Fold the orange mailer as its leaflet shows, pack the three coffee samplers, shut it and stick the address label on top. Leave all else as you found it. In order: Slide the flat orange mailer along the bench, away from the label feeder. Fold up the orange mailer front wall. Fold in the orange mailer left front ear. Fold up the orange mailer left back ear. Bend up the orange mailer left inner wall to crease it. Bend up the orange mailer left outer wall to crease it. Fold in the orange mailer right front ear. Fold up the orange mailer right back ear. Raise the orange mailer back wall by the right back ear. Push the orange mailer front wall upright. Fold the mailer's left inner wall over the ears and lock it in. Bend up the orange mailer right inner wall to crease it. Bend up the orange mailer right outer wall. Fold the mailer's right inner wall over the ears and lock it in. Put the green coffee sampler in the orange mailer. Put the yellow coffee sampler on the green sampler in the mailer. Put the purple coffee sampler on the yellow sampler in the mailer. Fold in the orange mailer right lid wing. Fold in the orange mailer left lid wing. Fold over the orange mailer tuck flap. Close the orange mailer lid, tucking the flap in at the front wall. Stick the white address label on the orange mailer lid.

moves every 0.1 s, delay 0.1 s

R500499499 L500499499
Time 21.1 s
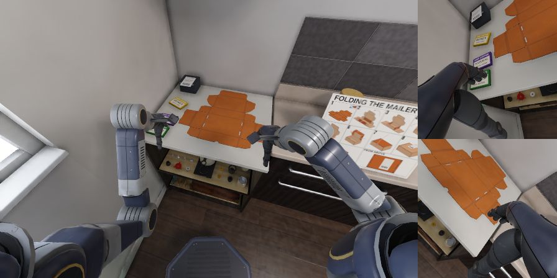C551 R548617331500600500498500600096t515488623i521606624m504606625r487607622l472604602e607607271 L453623352500600500502500400096t515512623i521394624m504394625r487393622l472396602e448629276

B501503495
L499500499 B505511481
B510521463
R496500500 B514530449
B517535441
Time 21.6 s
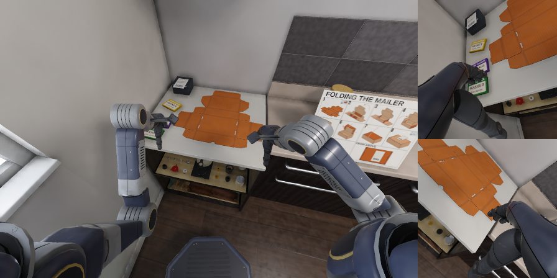C551 R548617331499600500498500600096t515488623i521606624m504606625r487607622l472604602e606607273 L453623352500600500502500400096t515512623i521394624m504394625r487393622l472396602e448629275

B518536439
B516534442
B513528452
B509519466
B504509484
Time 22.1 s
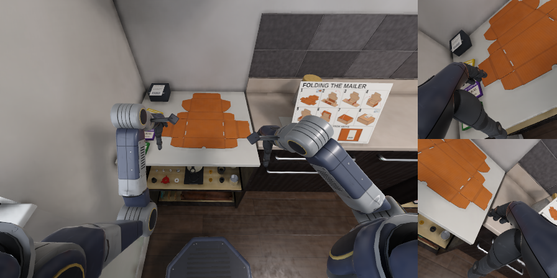C551 R548617331500600500498500600096t515488623i521606624m504606625r487607622l472604602e608607271 L454623352500600500502500400096t515512623i521394624m504394625r487393622l472396602e450629274

hold
hold
hold
hold
hold
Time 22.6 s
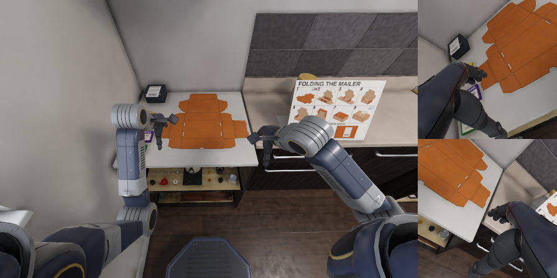C551 R548617331499600500498500600096t515488623i521606624m504606625r487607622l472604602e606607271 L453623352500600500502500400096t515512623i521394624m504394625r487393622l472396602e448629276

hold
hold
hold
R500501499 L500501499
R499506499e500506501 L499506499e500506501
R499513499e500514501 L499513499e500514501
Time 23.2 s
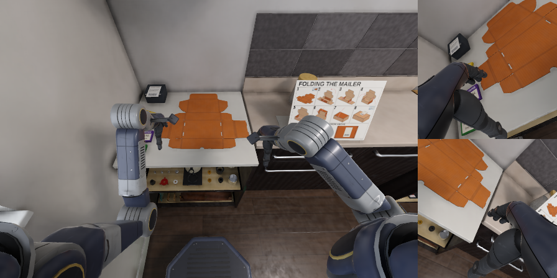C551 R548618331500600500498500600096t515488623i521606624m504606625r487607622l472604602e607607271 L453623352500600500502500400096t515512623i521394624m504394625r487393622l472396602e448629276

R500520499e500520500 L500520499e500519500
R500524499e499524497 L500525499e500522497
R500524499e499523498 L500524499e500522498
R500521499e500521500 L499521499e500521500
R500520499e500521501 L499520499e500520501
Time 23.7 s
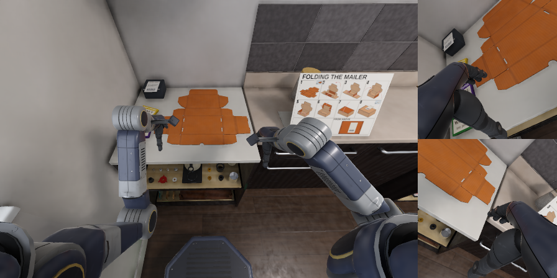C551 R548619331500600500498500600096t515488623i521606624m504606625r487607622l472604602e606608270 L453625352500600500502500400096t515512623i521394624m504394625r487393622l472396602e448630274

R499521499e499521500 L499521499e500521500
R499520499e500520501 L500519499e500520501
R500518499e500519502 L500518499e500519502
R500514499e501517505 L500514500e500518505
R499507499e501510505 L499507500e500511505
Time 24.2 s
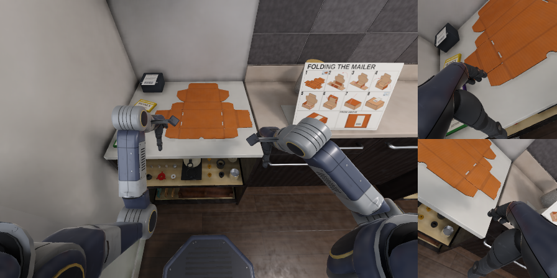C551 R548619331500600500498500600096t515488623i521606624m504606625r487607622l472604602e606608270 L453624352500600500502500400096t515512623i521394624m504394625r487393622l472396602e448630275

hold
hold
L500500498
hold
hold
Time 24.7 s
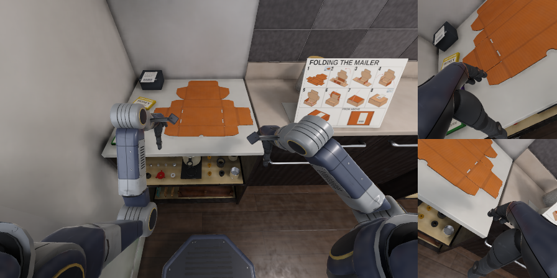C551 R548617331500600500498500600096t515488623i521606624m504606625r487607622l472604602e607607271 L453623352500600500502500400096t515512623i521394624m504394625r487393622l472396602e448629276

L500500500
L500500503500501500500
L501500509500502500500
L501500515499502500500
L502498521499503500500
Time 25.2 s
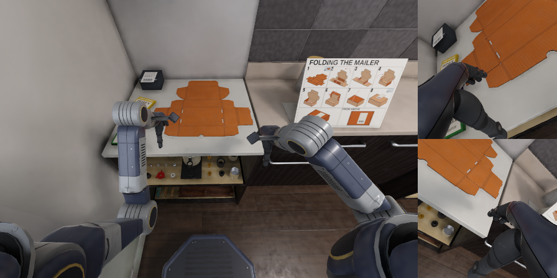C551 R548617331500600500498500600096t515488623i521606624m504606625r487607622l472604602e607607271 L454623355500600499500499400096t515512623i521394624m504394625r487393622l472396602e448629277

L503498526500504500500e495489519
L502498529500505500500e493487520
L501497532499505500500e493483522
L500495534499505500500e493480524
L498495535499505500500e492478525
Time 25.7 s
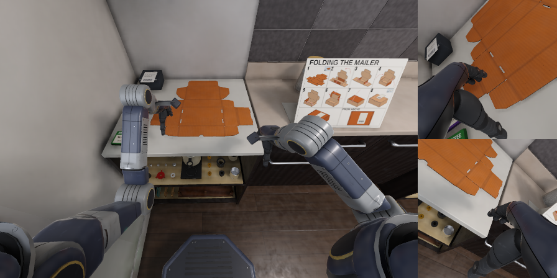C551 R548618331500600500498500600096t515488623i521606624m504606625r487607622l472604602e607607271 L455622371499600497492497400096t515512623i521394624m504394625r487393622l472396602e446622288

L495494535499504500500e491476524
L493492534500503501500e491474523
L490491533500503501500e490473522
L488491530499502500500e489471521
L485491527e489471518
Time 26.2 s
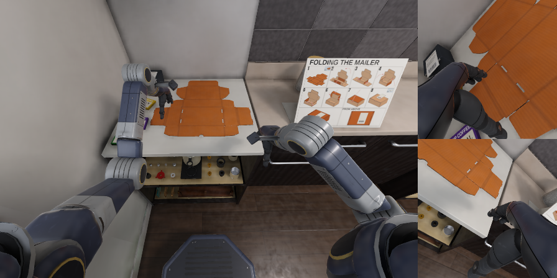C551 R548617331500600500498500600096t515488623i521606624m504606625r487607622l472604602e607607271 L451618390498600494484493401096t515512623i521394624m504394625r487393622l472396602e441607301

L483490524500500500500e490471515
L482490520500500500500e490472513
L481491516500499500500e491475511
L482491513e492477510
L484492510500499499500e493480507
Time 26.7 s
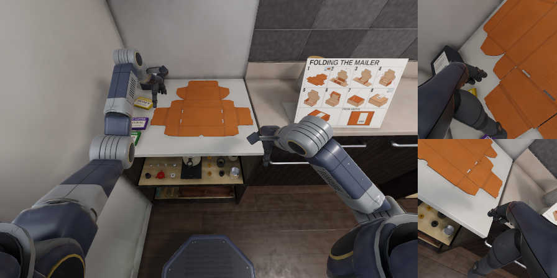C551 R548617331500600500498500600096t515488623i521606624m504606625r487607622l472604602e607607271 L442614402498600491485491402096t515512623i521394624m504394625r487393622l472396602e435592310

L487493507500498499500e495483505
L491495504e497488503
L494496502
hold
hold
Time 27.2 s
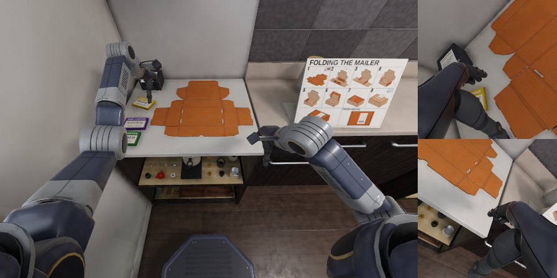C551 R548618331500600500498500600096t515488623i521606624m504606625r487607622l472604602e607607271 L437611406499600491486491401096t515512623i521394624m504394625r487393622l472396602e433584312

hold
hold
hold
L500499497
hold
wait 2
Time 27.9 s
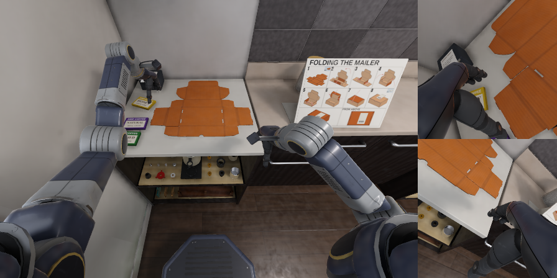C551 R548618331500600500498500600096t515488623i521606624m504606625r487607622l472604602e607607271 L437611405499600491487491401096t515512623i521394624m504394625r487393622l472396602e433585312

hold
R501499501
R502499506500500499500
R504499512500500498500
R505498517500499498500e498498510
R507497523501499498500e496498511
R509496528501500497500e496495514
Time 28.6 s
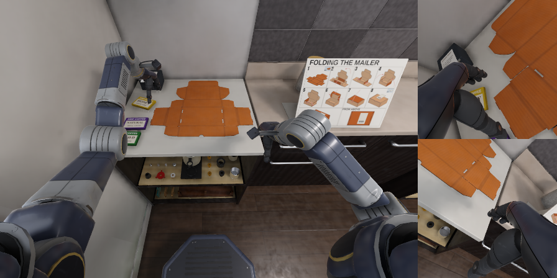C551 R550617336502600499498501600096t515488623i521606624m504606625r487607622l472604602e606606273 L437611405499600491487491401096t515512623i521394624m504394625r487393622l472396602e433584312

R511494532501500496500e495493517
R511493536501499496500e493492519
R511492539501498497500e492491520
R512490541501498497500e490490522
R512489542501499497500e488490523
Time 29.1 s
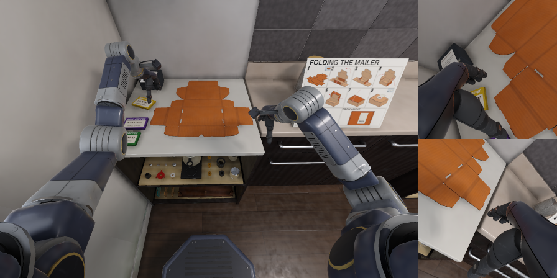C551 R556614355508600500496500600096t515488623i521606624m504606625r487607622l472604602e603602283 L437611405499600491487491401096t515512623i521394624m504394625r487393622l472396602e433584312

R511488543501498498500e486489524
R509488543501497498500e484489524
R507488541500497499500e482489524
R505489539500497500500e480488523
R503491537500496500500e479488522
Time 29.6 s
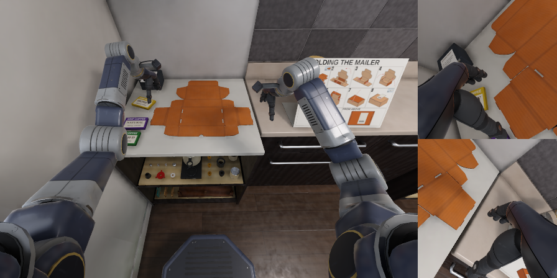C551 R562608379511599500491501600096t515488623i521606624m504606625r487607622l472604602e595595296 L437611405499600491487491401096t515512623i521394624m504394625r487393622l472396602e433585311

R500493534500495500500e477488521
R496496530499495501500e476489519
R492498526499495502500e476488518
R490500522499494502500e476489516
R488502518498494502500e476489514
